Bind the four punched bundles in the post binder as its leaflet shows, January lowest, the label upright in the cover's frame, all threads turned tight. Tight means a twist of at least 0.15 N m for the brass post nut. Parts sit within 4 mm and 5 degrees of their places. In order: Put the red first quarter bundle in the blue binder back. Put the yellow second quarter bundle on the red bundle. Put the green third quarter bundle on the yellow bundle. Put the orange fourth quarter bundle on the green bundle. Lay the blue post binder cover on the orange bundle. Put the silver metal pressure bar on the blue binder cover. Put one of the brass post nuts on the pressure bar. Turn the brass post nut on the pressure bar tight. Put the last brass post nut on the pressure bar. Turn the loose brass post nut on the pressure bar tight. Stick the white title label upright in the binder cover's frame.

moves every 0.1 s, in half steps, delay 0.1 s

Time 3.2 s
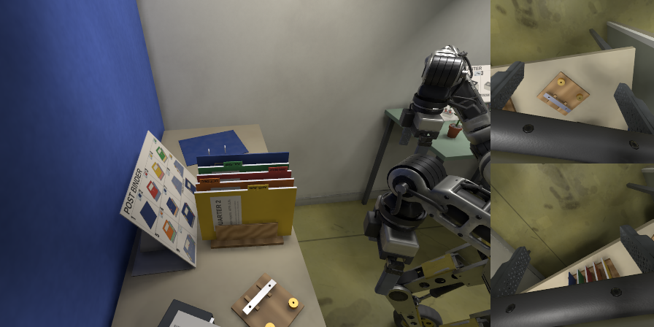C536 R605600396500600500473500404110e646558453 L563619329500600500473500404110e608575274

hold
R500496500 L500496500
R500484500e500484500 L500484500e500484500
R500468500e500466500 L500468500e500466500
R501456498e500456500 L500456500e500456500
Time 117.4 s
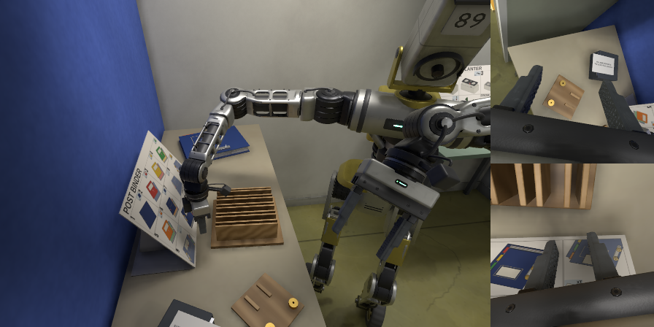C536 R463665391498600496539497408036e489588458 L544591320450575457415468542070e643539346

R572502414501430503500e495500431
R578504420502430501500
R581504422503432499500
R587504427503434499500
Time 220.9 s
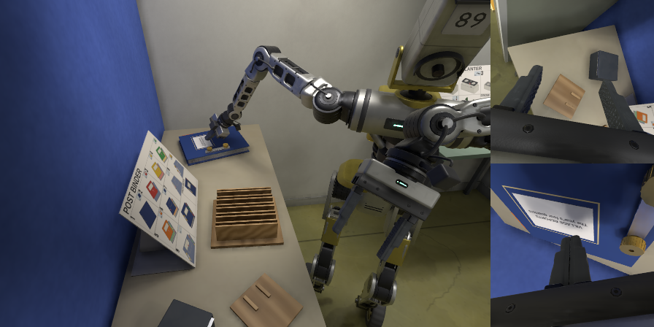C536 R448667533437576517536548420000e524569506 L544591320450575457415468542070e643539346

R480518512498502487500
R487524507498500487500
R493526501
R497522498
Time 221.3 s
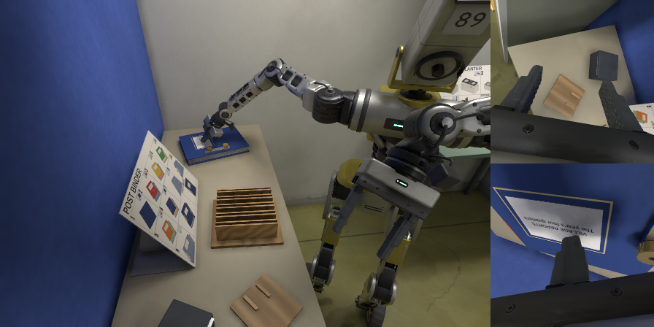C536 R444671535444581516539543418000e530583512 L544591320450575457415468542070e643539346

hold
R499502502
R497490505
R492480518
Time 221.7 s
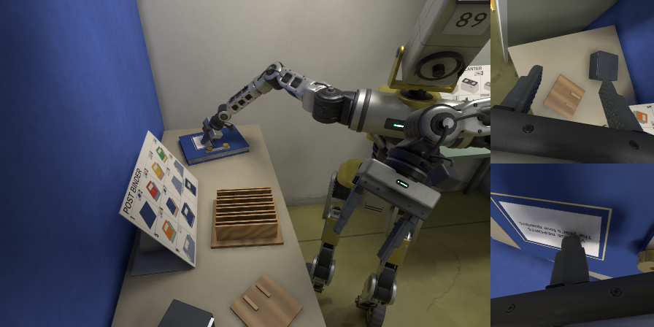C536 R444672535444581516539543419000e531583512 L544591320450575457415468542070e643539346

R484486537
R484502541
R490518526
R497522510
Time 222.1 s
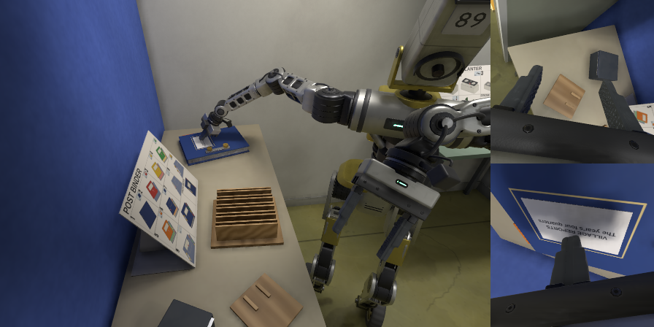C536 R441671542444581516539543418000e532592513 L544591320450575457415468542070e643539346

hold
R501504503
R501492503
R495484513
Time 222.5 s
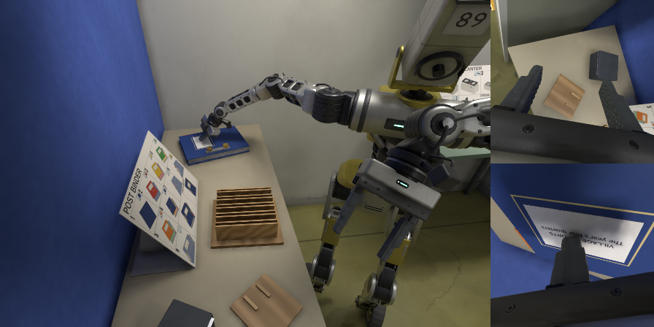C536 R441672543444581516539543419000e531594512 L544591320450575457415468542070e643539346

R485484535
R483496543
R488514533
R493520517
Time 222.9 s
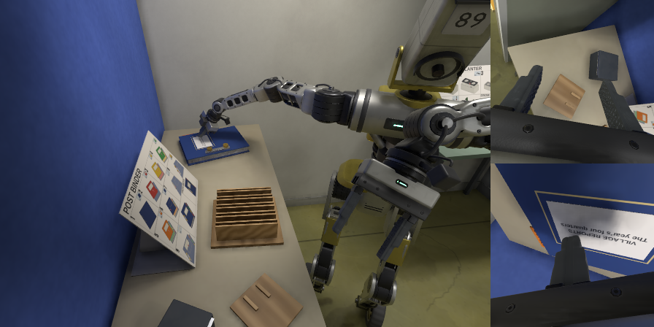C536 R439670549444581516539543418000e529598511 L544591320450575457415468542070e643539346

R496514507
R499508502
hold
hold
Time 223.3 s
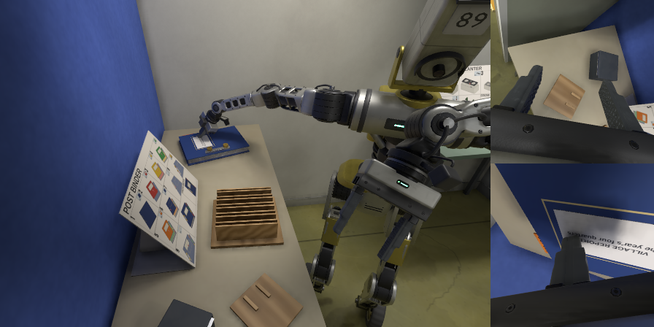C536 R438672551444581516539543419000e527602508 L544591320450575457415468542070e643538346

hold
R499500502
R501488503500500500540
R504460500500500500540
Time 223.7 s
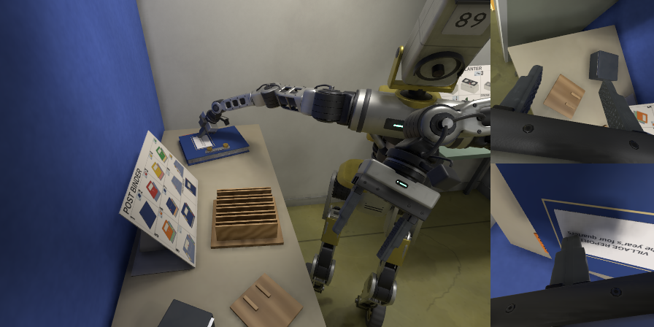C536 R438671551444581516539543419000e527601509 L544591320450575457415468542070e642539346

R511434497500500500540
R521416496500500500529e538418526
R525406493
R526406491
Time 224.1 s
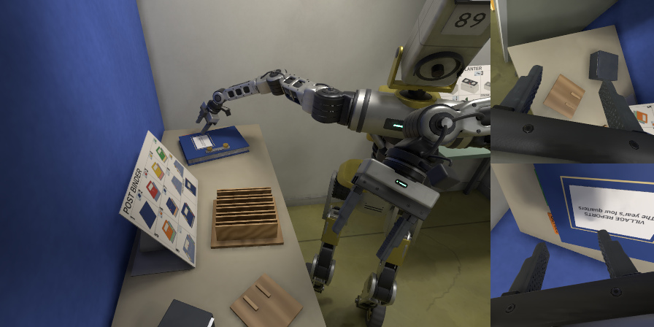C536 R442654550444581516539543419060e535585514 L544591320450575457415468542070e642539346

R524412490
R517434494
R511460497
R505482498
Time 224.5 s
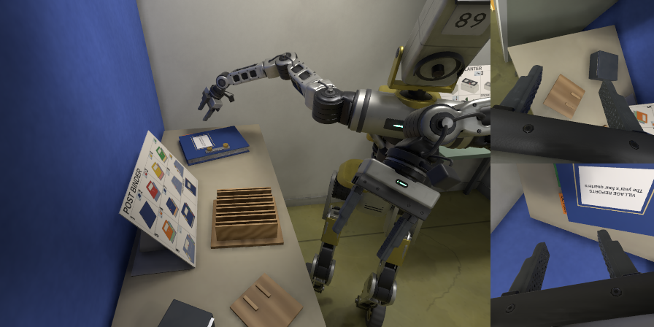C536 R446639549444581516539543419060e541574516 L544591320450575457415468542070e643539346

hold
hold
hold
hold
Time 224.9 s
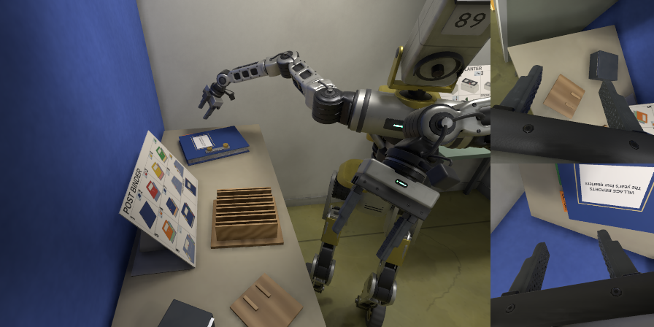C536 R446638549444581516539543419060e542574516 L544591320450575457415468542070e643539346

hold
hold
hold
hold
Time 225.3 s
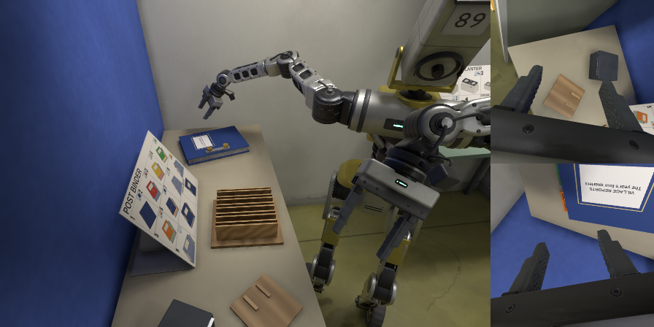C536 R446639549444581516539543419060e542574516 L544591320450575457415468542070e643539346

hold
hold
hold
hold
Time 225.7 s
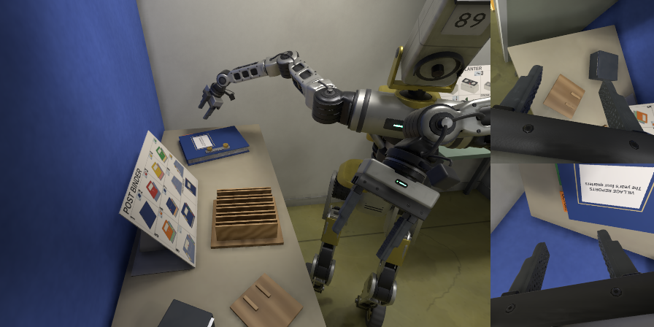C536 R446639549444581516539543419060e542574516 L544591320450575457415468542070e643539346

done
